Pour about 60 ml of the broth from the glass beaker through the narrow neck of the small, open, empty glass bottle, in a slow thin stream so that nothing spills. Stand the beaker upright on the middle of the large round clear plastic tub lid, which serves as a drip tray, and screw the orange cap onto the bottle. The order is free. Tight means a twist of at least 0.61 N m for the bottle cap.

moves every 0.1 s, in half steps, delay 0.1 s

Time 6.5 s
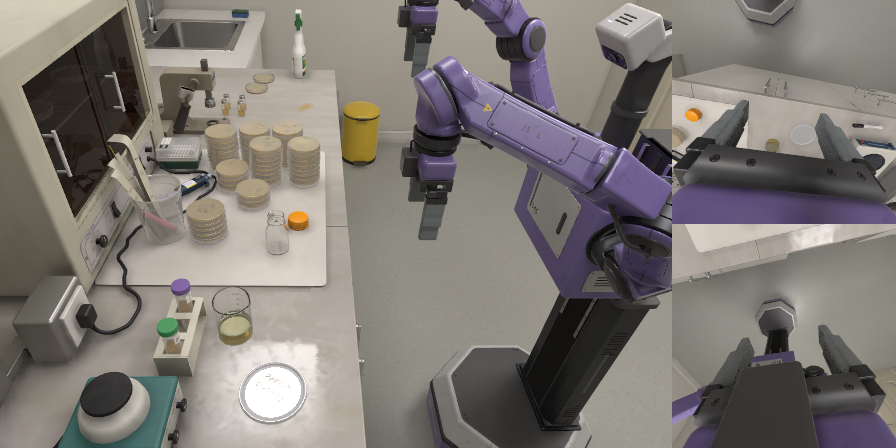C539 R546594503500600500497500600094e612584528 L539621401500600500503500400094e612594370

hold
L500500502
L499504508504500501500
L495510517508498499500
L493516531514496498500
L488522545523494498500
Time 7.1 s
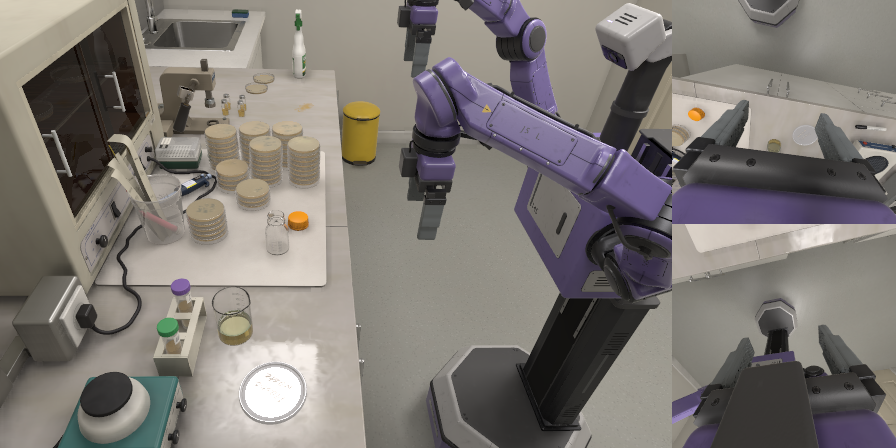C539 R546594503500600500497500600094e612584528 L538622403500600504504504400094e611595369

L486526560529492497500
L481530574537488496500
L477530585543486497500
L471528597549482496500
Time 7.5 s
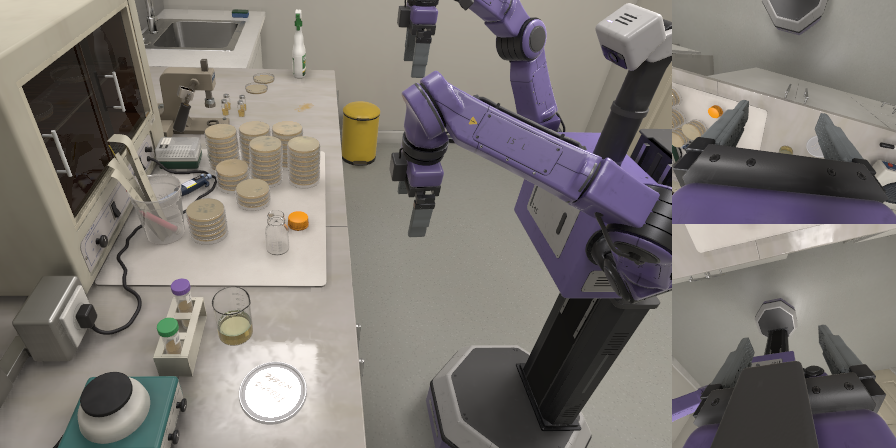C539 R546594503500600500497500600094e612584528 L536626413501598520509520402094e609597369

L466526604554478495500
L461520611558474494500
L454514612562470492500e468540484
L447506611566466491500
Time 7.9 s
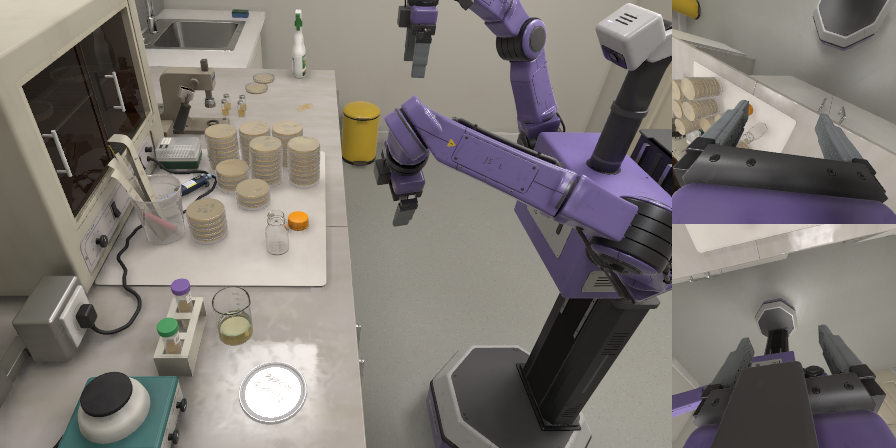C539 R546594503500600500497500600094e612584528 L530630430500587549522547415094e604601368

L439498605570462492500
L429490595573458490500e470550483
L419482582573452488500e471554481
L410478566573446486500e471558479
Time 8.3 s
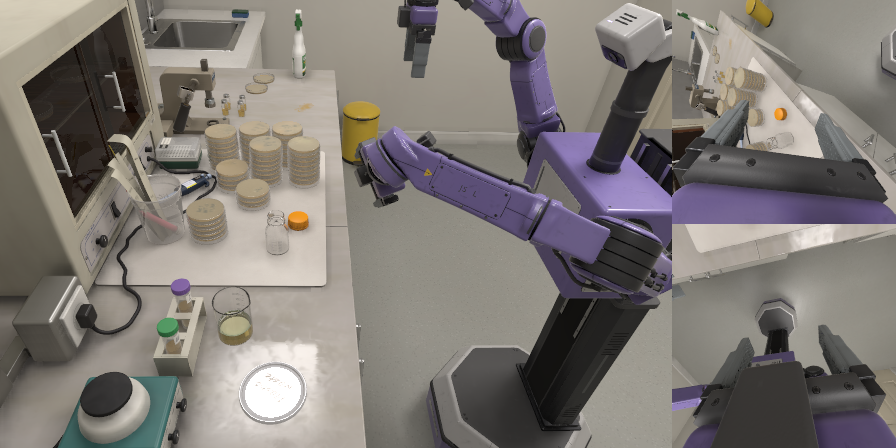C539 R546594503500600500497500600094e612584528 L518630449488558581543576452094e597610365

L403476546574442484500e475556480
L396478525572438484500e479556480
L392480500572436482500e481558481
L390488477568432479500e483558481
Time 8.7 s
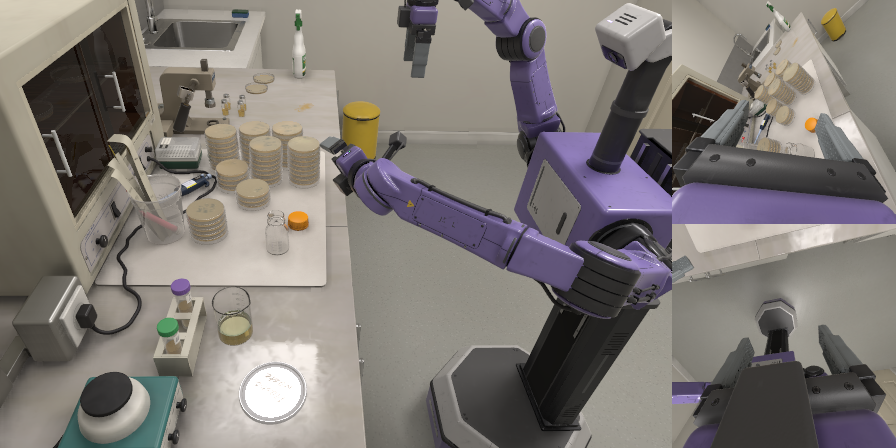C539 R546594503500600500497500600094e612584528 L503627456466528590558581496094e594617363

L390500453565430477500e485558481
L396514433561428474500
L402528418558428471500
L413542404554428471500
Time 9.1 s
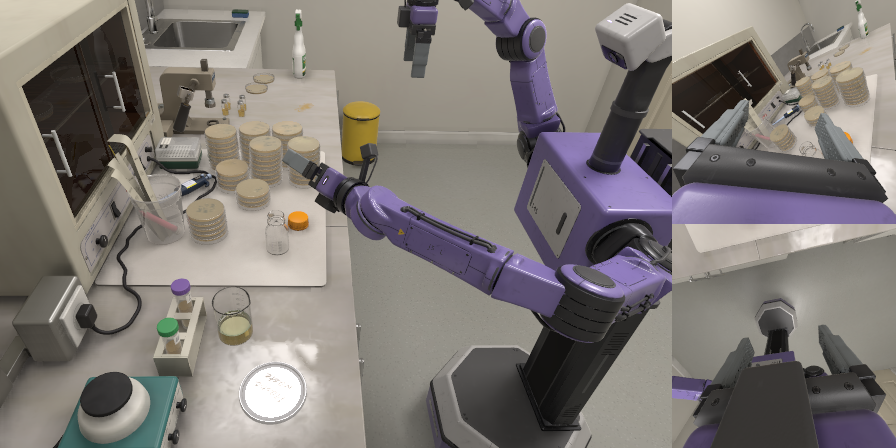C539 R546594503500600500497500600094e612584528 L485627448434504575559564548094e591627360

L425556396550430470500
L440568390545432471500
L452578388542434471500
L468582391538438470500e500546488
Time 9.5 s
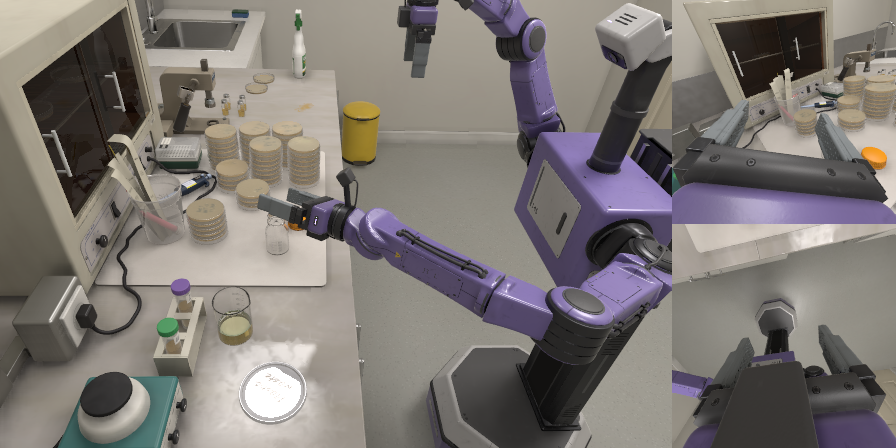C539 R546594503500600500497500600094e612584528 L472638428408501540538533587094e590638357

L479584395533442471500e502538490
L492584403529446473500e504540489
L501582413525452474500e503532492
L507576424520458475500e503528492
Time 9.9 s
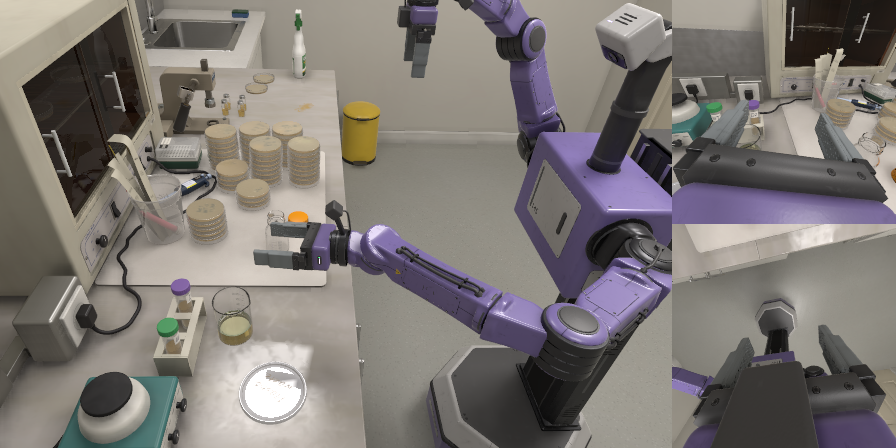C539 R546594503500600500497500600094e612584528 L470652412401512510512511599094e591644355

L511566435518464479500e503522494
L513556447513470482500e503520494
L513544460511476486500
L509532471508482491500
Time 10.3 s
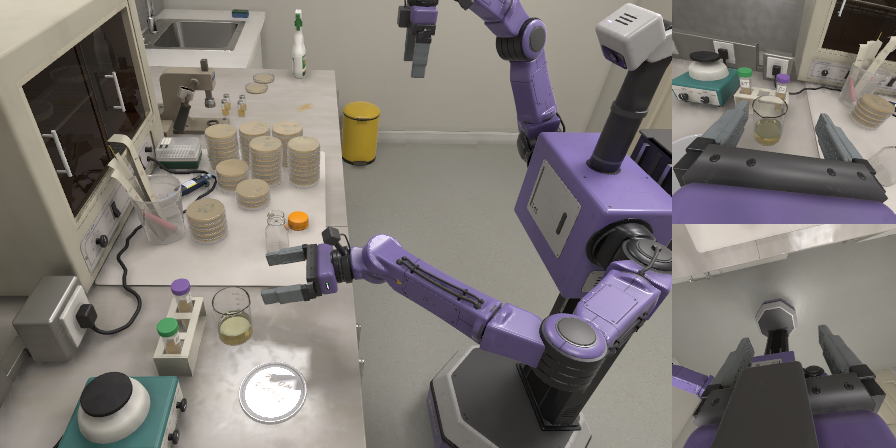C539 R546594503500600500497500600094e612584528 L471662403403522495495502600094e591647354

L507518483505490495500
L503510492
L500502498500498498500
hold
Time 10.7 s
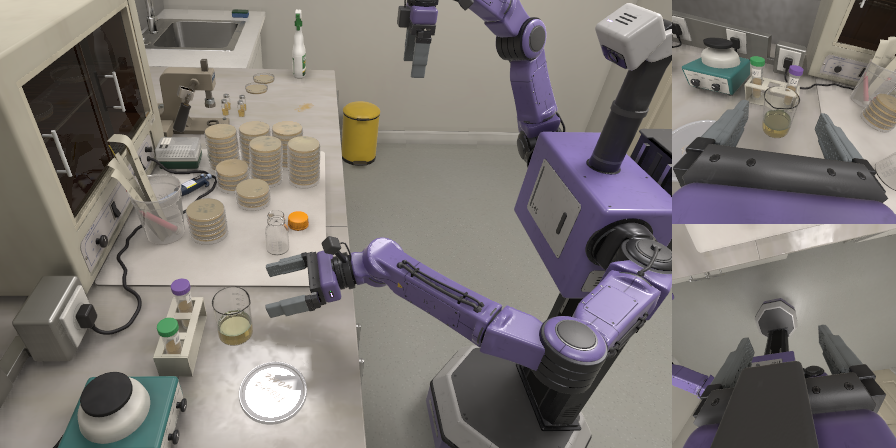C539 R546594503500600500497500600094e612584529 L472665400404526489489500599094e592648354

hold
hold
L496508499
L488518498
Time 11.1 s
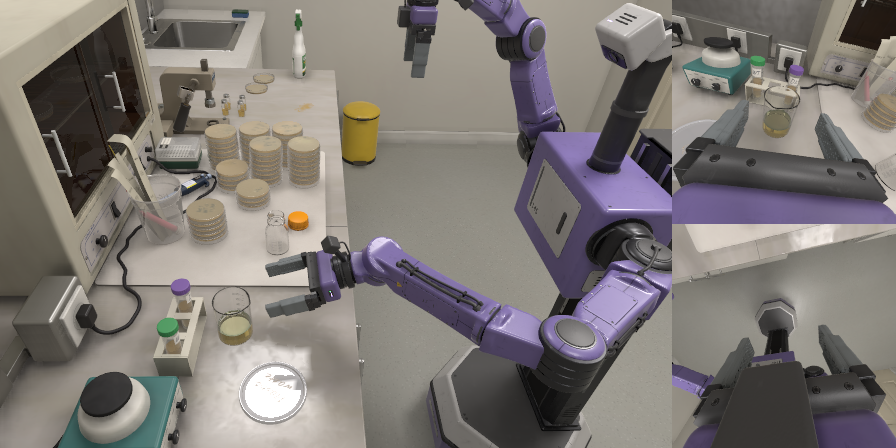C539 R546594503500600500497500600094e612584529 L472665400404526489488500599094e591648354

L474538496
L459554493
L443568490
L431572490
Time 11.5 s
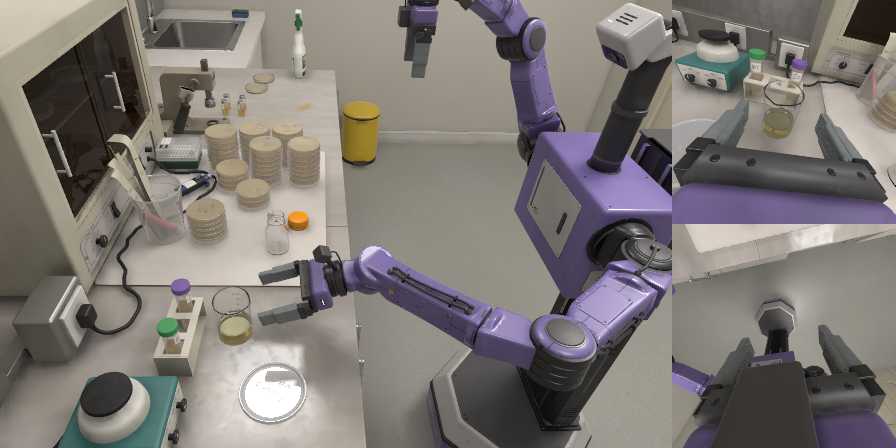C539 R546594503500600500497500600094e612584529 L467672399404526489488500599094e589650356

L423564489
L422550491
L430534492
L442522494
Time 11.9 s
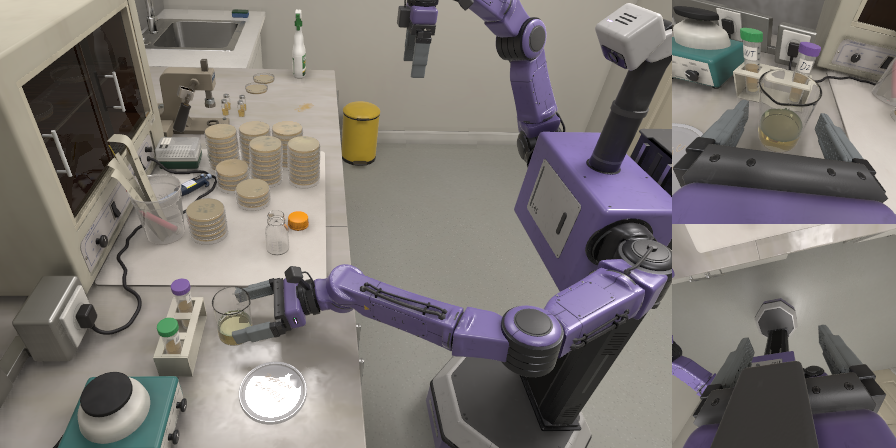C539 R546594503500600500497500600094e612584529 L455682397404526489488500599094e583656366

L458508495
L474502496
L488500498
hold
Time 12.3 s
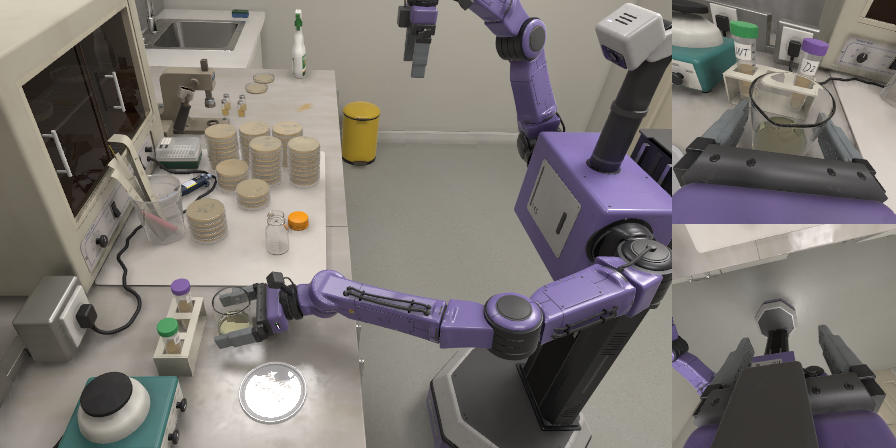C539 R546594503500600500497500600094e612584529 L447684396404526489488500599094e579658375

hold
hold
L500498500500500500460
L500498500500500500460
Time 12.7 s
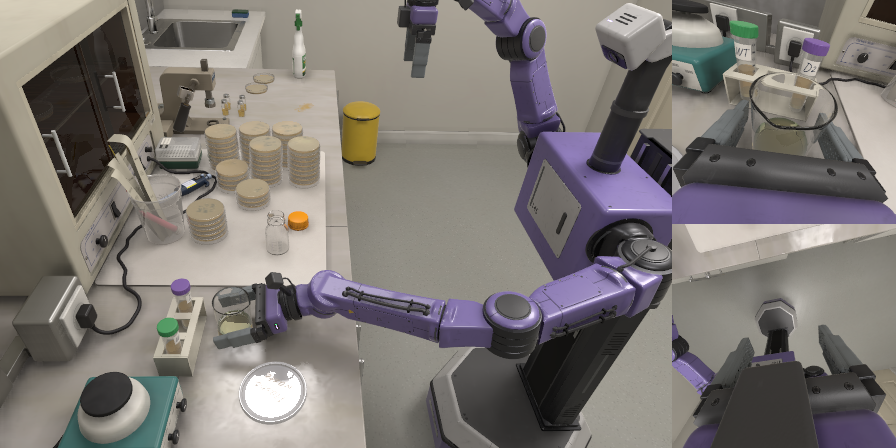C539 R546594503500600500497500600094e612584529 L447684396404526489488500599094e579658376

L500498500500500500460
L500500500500500500460
L500500500500500500490
L500500500500500500490
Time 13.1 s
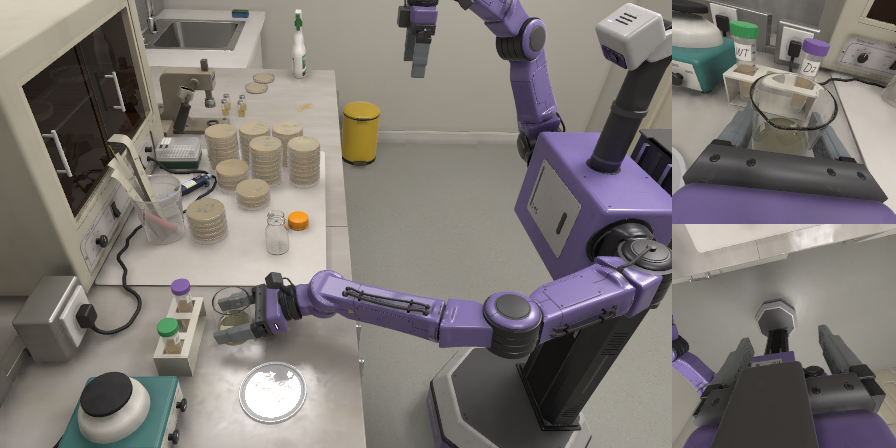C539 R546594503500600500497500600094e612584529 L447684396404526489488500599072e579658376

L500500500500500500490
L500498500500496500500
L502496498500490500500
L509492497500480500500
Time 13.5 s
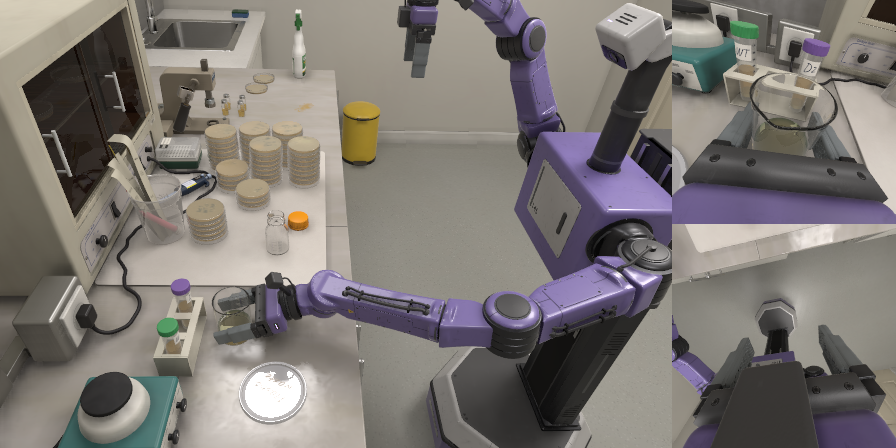C539 R546594502500600500497500600094e612584529 L447684396404526487487500599072e579658376

L518488499500470500500
L530486501500462502500
L542488505500456502500
L554492507500454500500e490492525
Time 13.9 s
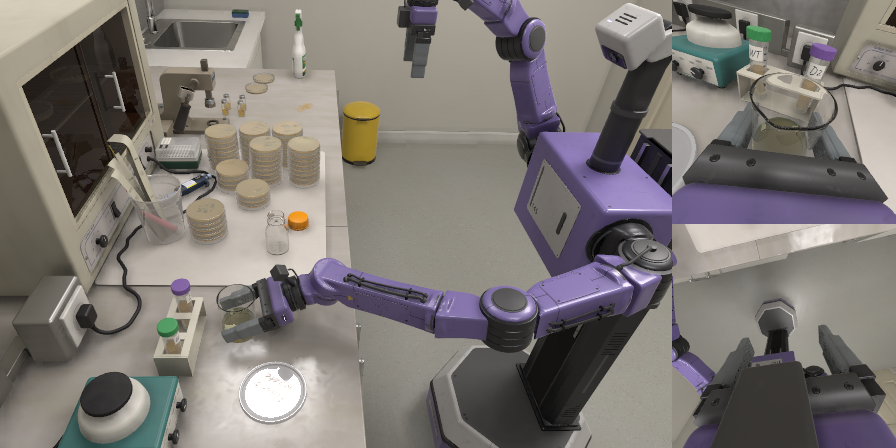C539 R546594503500600500497500600094e612584529 L450683396408526472471500596072e578657378

L565496511500452500500
L575498513500452500500
L580498516500450500500
L584496516500450500500
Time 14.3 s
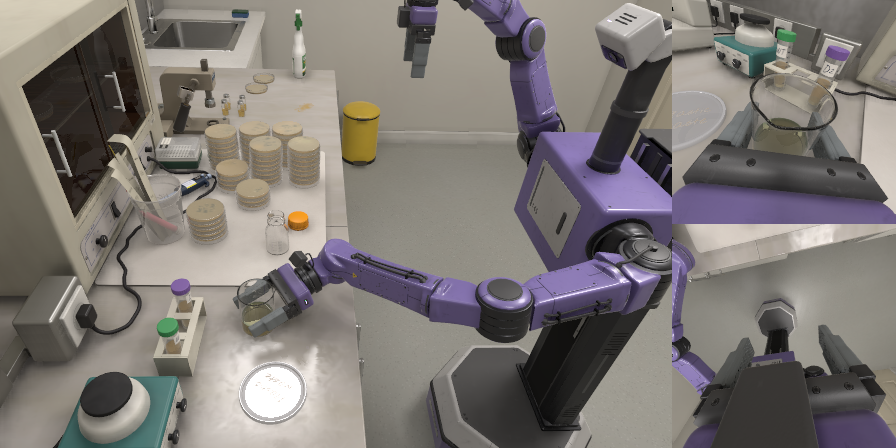C539 R546594503500600500497500600094e612584529 L461682397419526448446500584072e577655382

L588498519500450500500
L588496519500452500500
L588498519500450500500
L584498518500450500500
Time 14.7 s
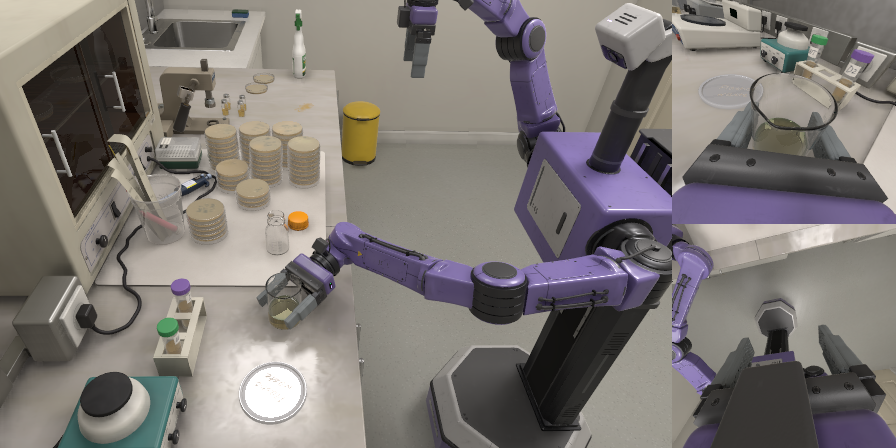C539 R546594503500600500497500600094e612584529 L476682400436526428425499566072e575651388

L580498520500450500500
L572500516500450498500
L565500513500452500500
L553506509500454500500
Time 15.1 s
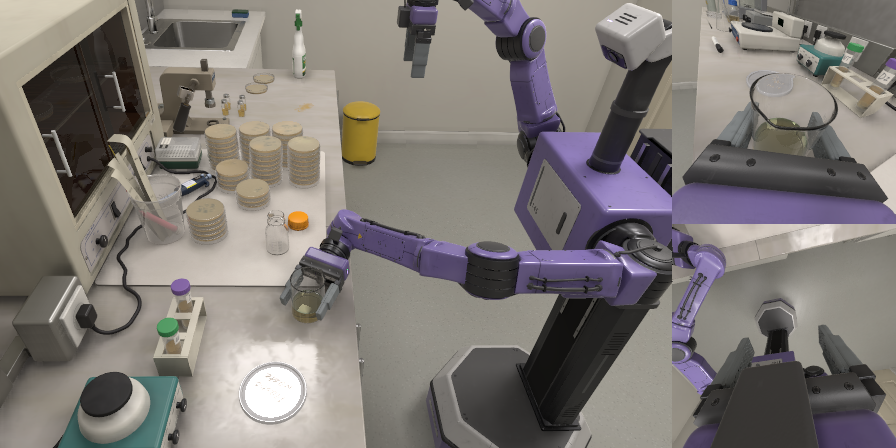C539 R546594503500600500497500600094e612584529 L489682403459526413409500542072e574647398

L541508507500458500500
L528508505500466500500
L517506505500476500500
hold
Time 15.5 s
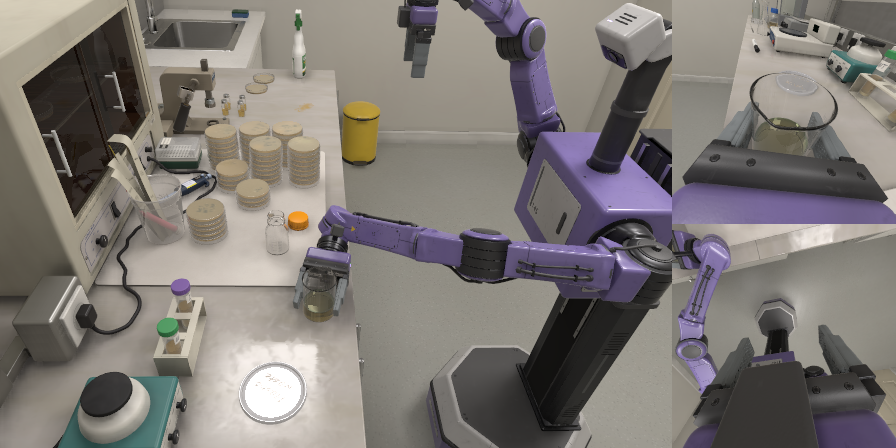C539 R546594503500600500497500600094e612584529 L495684405481526405402500520072e574649410

L504500501
hold
hold
L500500500500500500521
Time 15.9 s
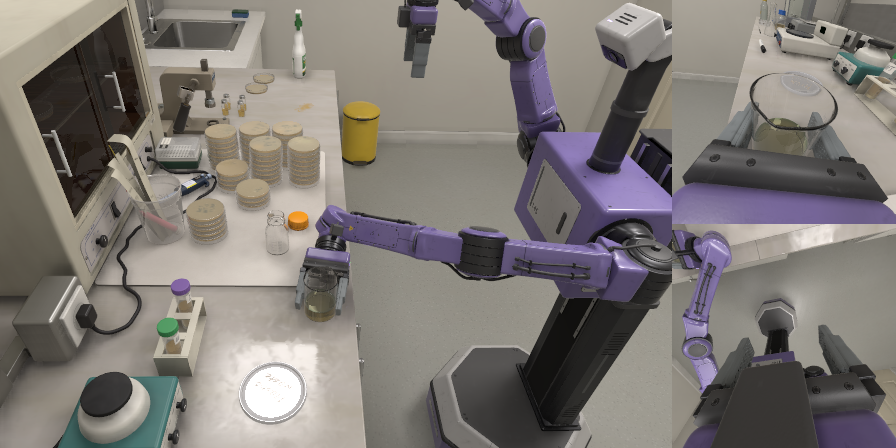C539 R546594503500600500497500600094e612584529 L496684405484526405401500517072e575651414

hold
L500500500
hold
hold
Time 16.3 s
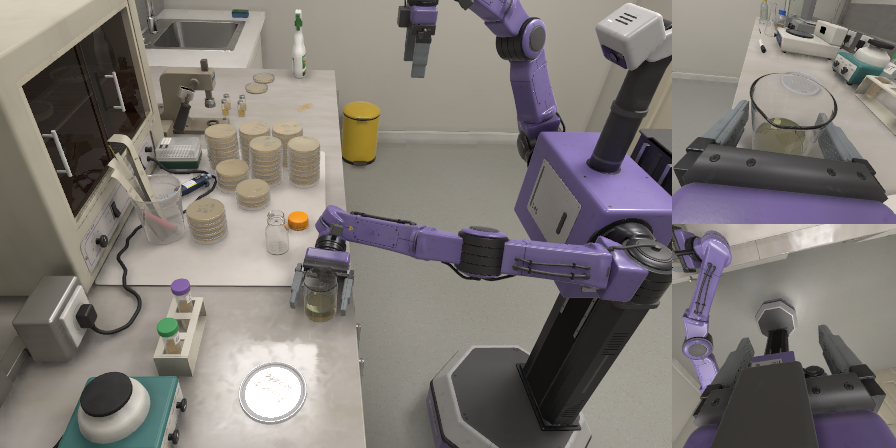C539 R546594503500600500497500600094e612584529 L496684405484526405401500517093e575651414

L500500500500502500500
L498500500500506500500
L496500499500516500500
L494500501500526500500
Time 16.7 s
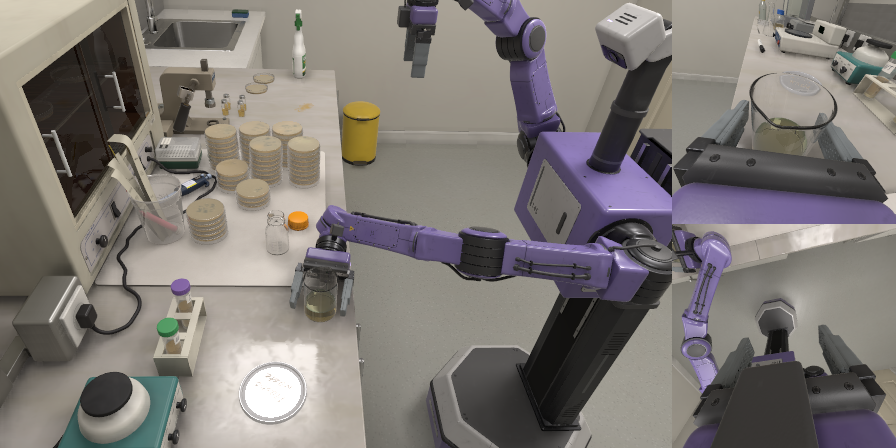C539 R546594503500600500497500600094e612584529 L496684405482526405402500519093e575651413

L492500501500536500500
L491500503500542500500
L491500505500546500500
L491498507500548500500
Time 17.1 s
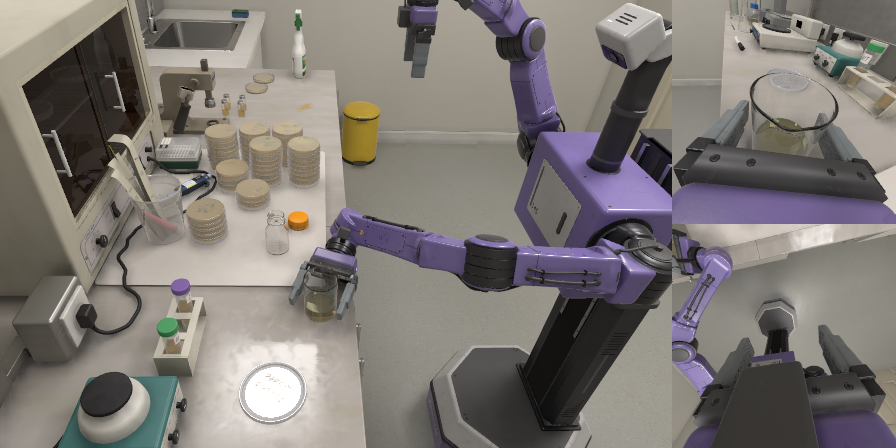C539 R546594503500600500497500600094e612584529 L494684405463526411408500539093e574646401

L491500507500550500500
L491500507500550500500e515504413
L491500507500548498500e518512416
L490500509500548498500
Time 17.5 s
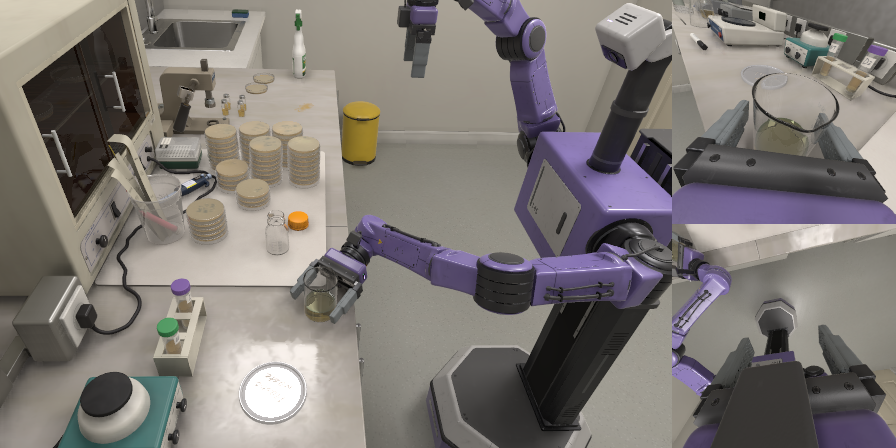C539 R546594503500600500497500600094e612584528 L493684406436526428425500566093e576644383

L490498509500548500500
L492500509500548500500
L494502509500548500500
L494500511500548500500
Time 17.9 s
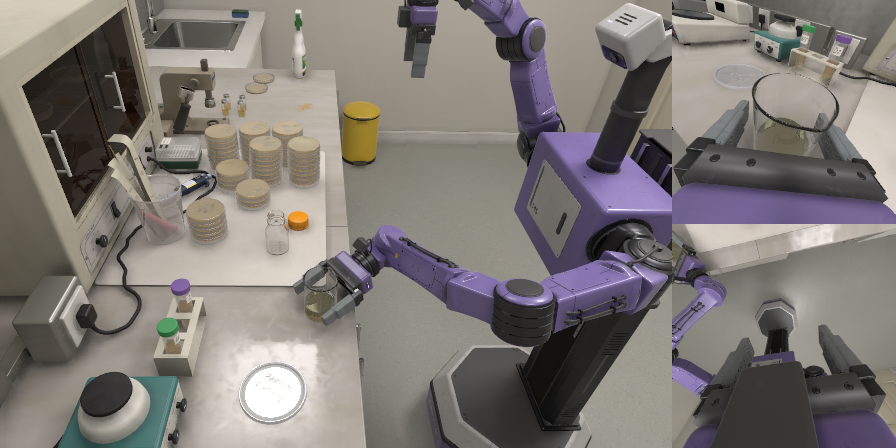C539 R546594503500600500497500600094e612584528 L491684408418526448446500584093e581647369

L496500511500550500500
L496500511500550500500
L496500511500550500500
L496500511500548500500
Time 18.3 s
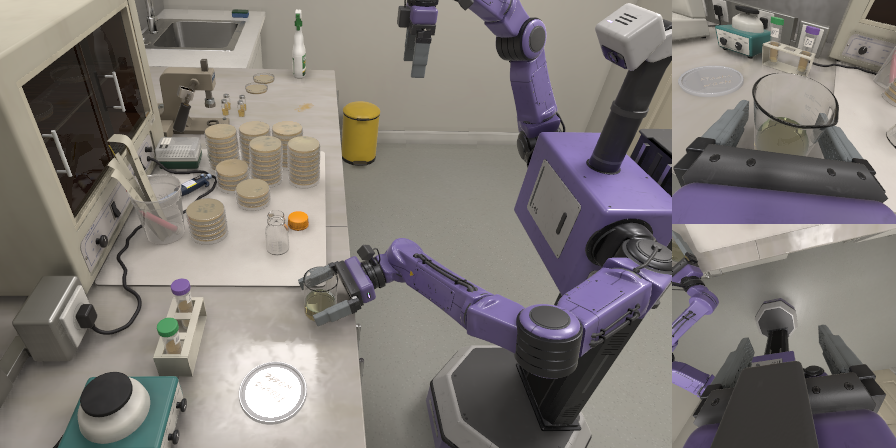C539 R546594503500600500497500600094e612584528 L490684410407526474473500596093e588649358

L498500512500548500500
L500500512502548500500
L500500512502550500500
L500500512502548500500
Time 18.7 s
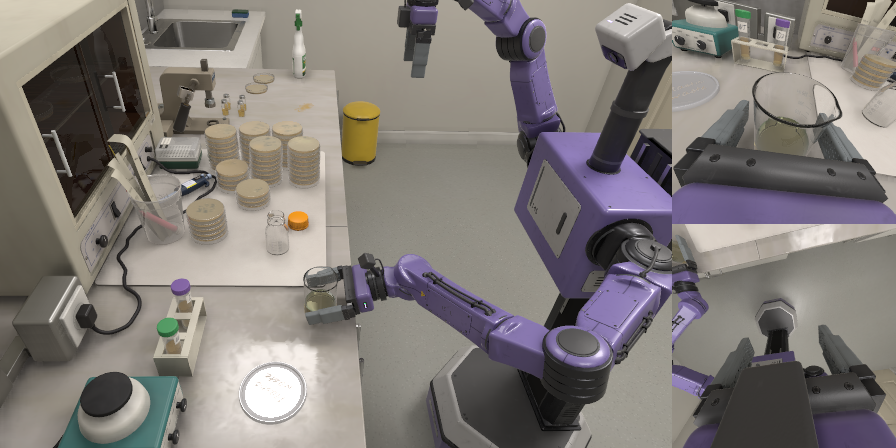C539 R546594503500600500497500600094e612584528 L490684412404526497497500600093e594651351

L500500510500546500500
L503500509500540500500
L503500507500530500500
L501500504500518500500
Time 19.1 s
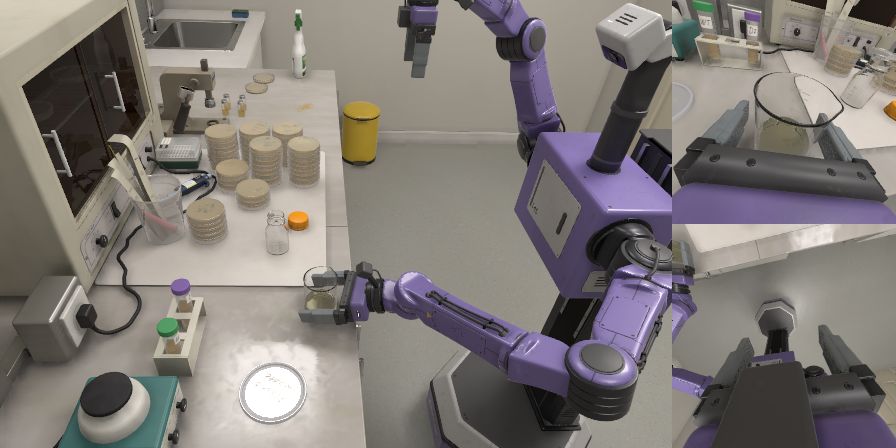C539 R546594503500600500497500600094e612584528 L490684413406526522523500597093e601651345

hold
hold
hold
L502500500500500500460
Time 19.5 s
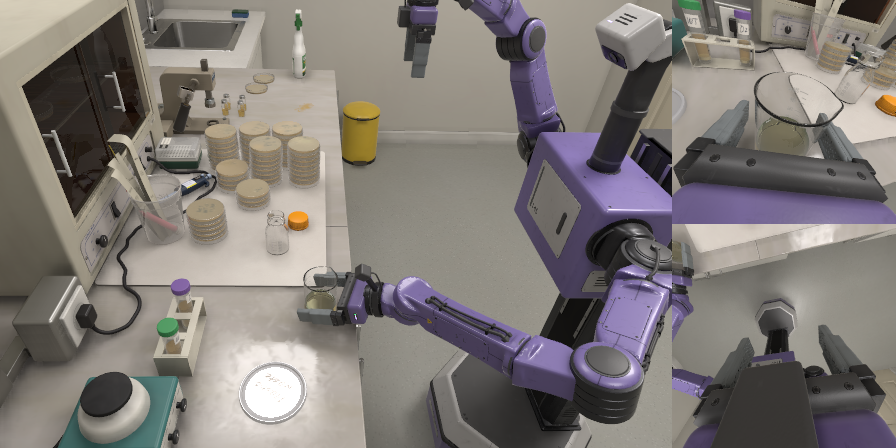C539 R546594503500600500497500600094e612584528 L490684414407526527528500596093e602651344

L502498500500500500460
L502500500500500500460
L500500500500500500490
L500500500500500500490
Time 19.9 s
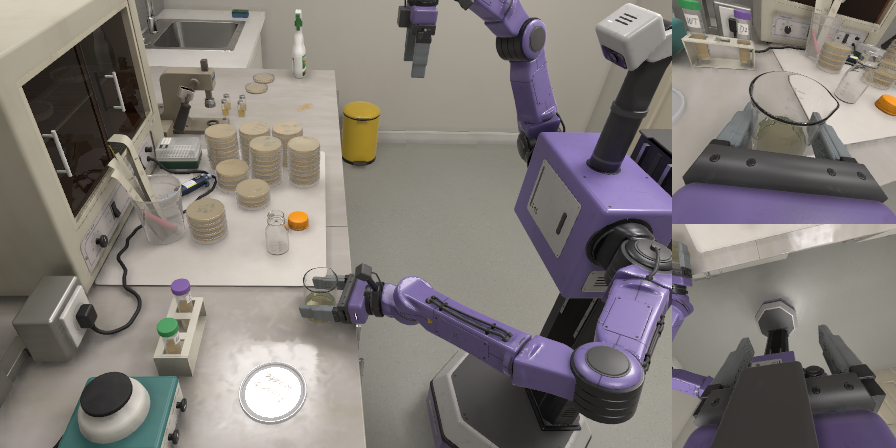C539 R546594503500600500497500600094e612584528 L490684414407526527528500596074e602651344

L498496500500500500490
L498492502
L495474503498500502500
L490456509495498503500
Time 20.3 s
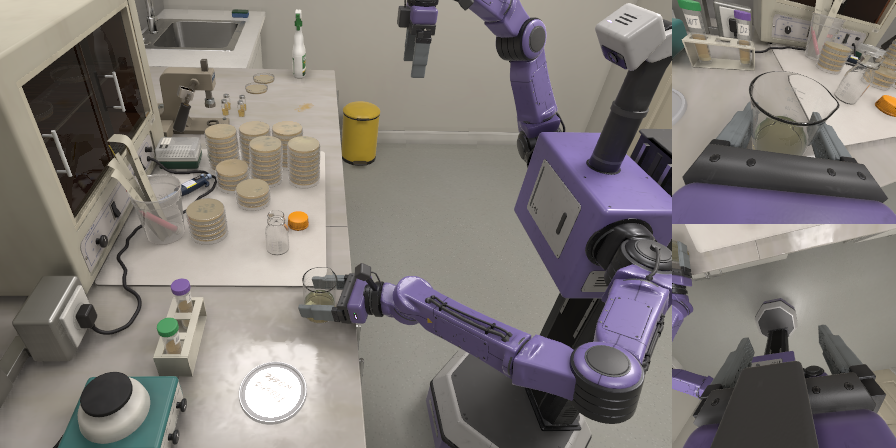C539 R546594502500600500497500600094e612584528 L490684414407526527528500596074e602651344

L483434515487492506500
L474424520480488509500
L467426529471486513500
L460436532465484514500
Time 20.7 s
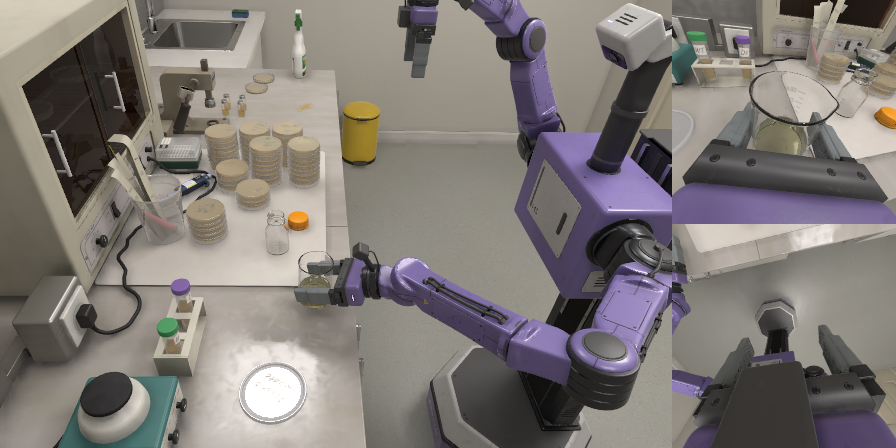C539 R546594502500600500497500600094e612584528 L487673416405525521524508597074e599646346

L453446539461484516500
L450454542459484515500
L448460546457484513500
L445468547457484513500
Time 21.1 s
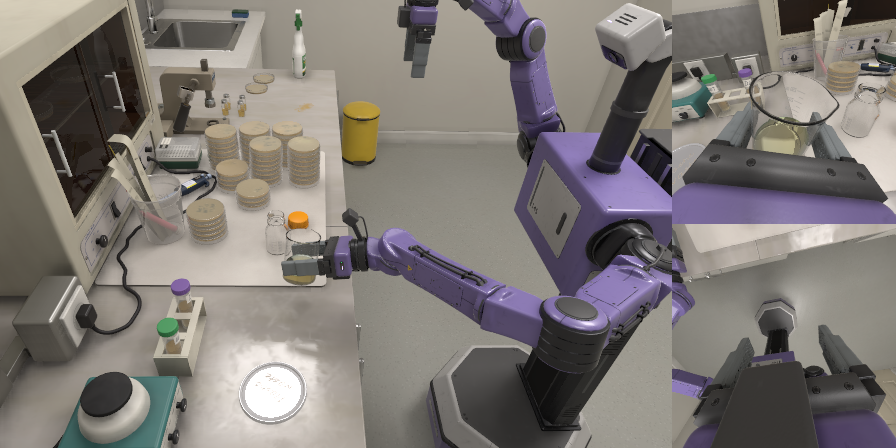C539 R546594502500600500497500600094e612584528 L479664423402519507513532594074e590639356

L443474547457484513500
L443482547458484511500
L445490547456484511500
L449494546456484509500
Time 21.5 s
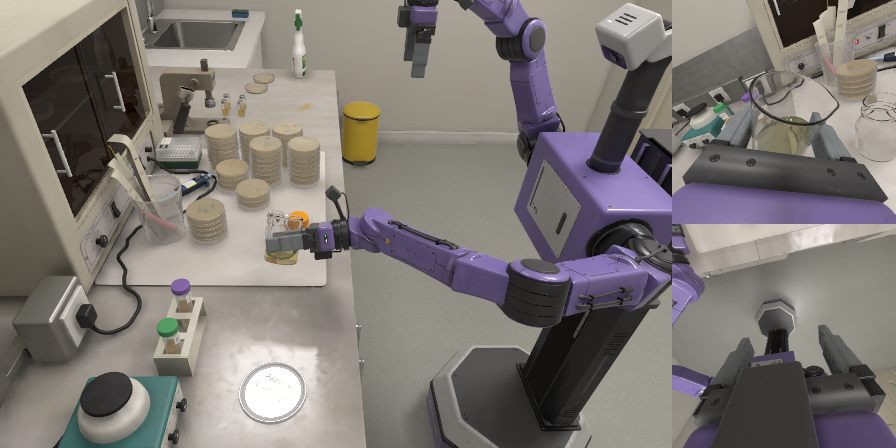C539 R546594503500600500497500600094e612584528 L469660430401513494502555584074e581635373

L454500541458488507500
L461502536462492506500
L471504526471496505500
L483506517479498505500
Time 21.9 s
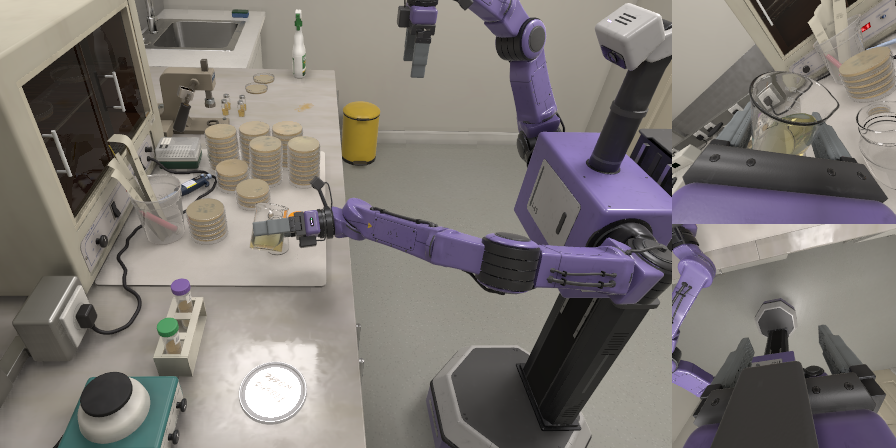C539 R546594503500600500497500600094e612584528 L461660438401505484493575566074e576636392

L492504509
L497502504
L500500502498500500500
hold
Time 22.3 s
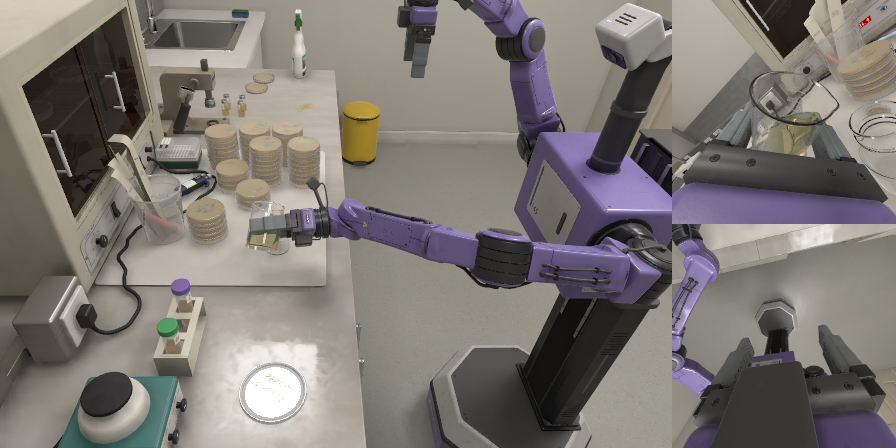C539 R546594503500600500497500600094e612584528 L459661439401503483492578563074e575637395

hold
hold
hold
hold
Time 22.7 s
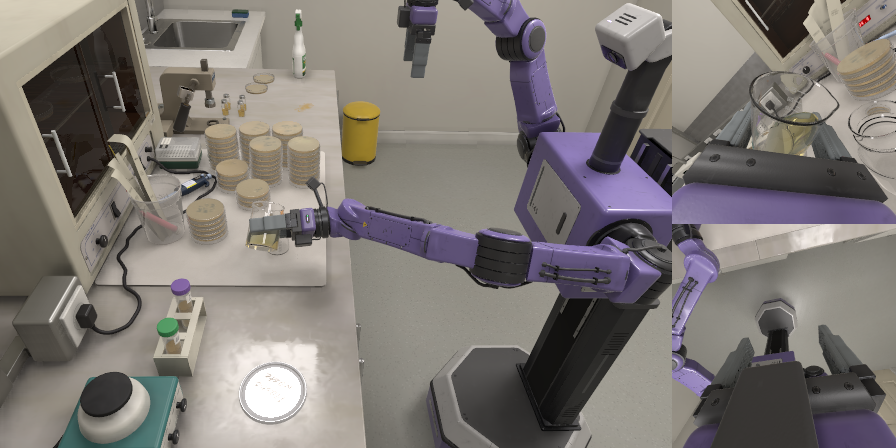C539 R546594503500600500497500600094e612584528 L459661439401504483492578562074e575637395

hold
hold
hold
L502496502495500503500
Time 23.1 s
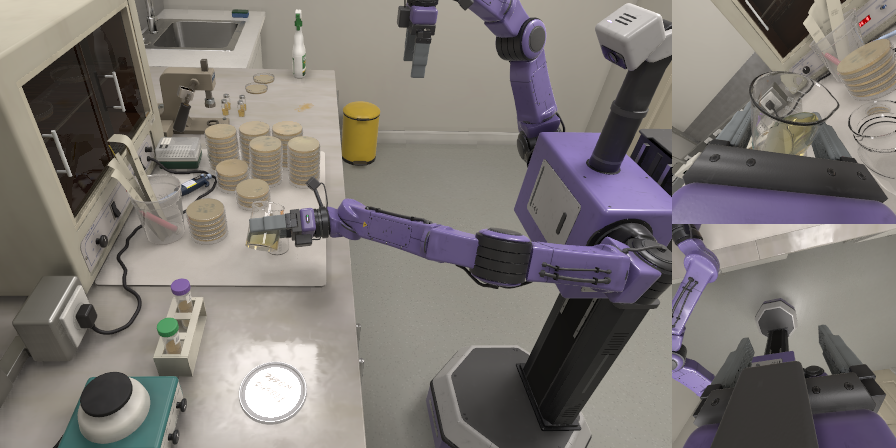C539 R546594503500600500497500600094e612584528 L459661439401504483492578562074e575637395

L501494504491502507500
L501492508480502509500
L500492510474502510500
L502492511470502509500
